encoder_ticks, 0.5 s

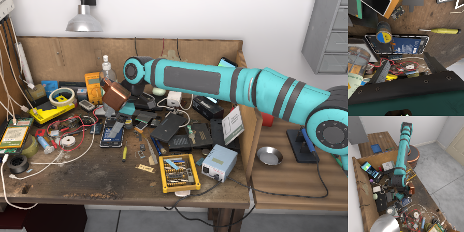R joints -57 38 63 23 57 -60, 560 915 58, -7 49 -87, -95 -29 -9, 90. Camera -267 688 745, 79 2 -62, 3 -100 1
1395,2485,2760,2306,2700,1368,90

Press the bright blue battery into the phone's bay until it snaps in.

1401,2470,2808,2358,2623,1500,90
